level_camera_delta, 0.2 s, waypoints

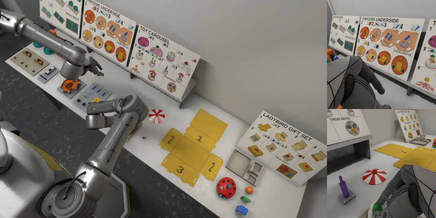R -194 1121 545, 9 82 57, 99 0 -16, 5, tips 16 36 134, 17 64 135, 7 48 70, -11 46 62. L -303 872 701, 45 88 16, 34 0 -94, 12, tips 15 -31 134, 16 -71 135, 7 -47 80, -11 -43 71. Base. Camera 2015, 4 88 48, 100 -4 0

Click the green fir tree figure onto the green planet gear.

R499493500500500500495t501507498i501493498m500500500r500500500 L500500500t500500500i499500500m500500500r500500500 B500500500
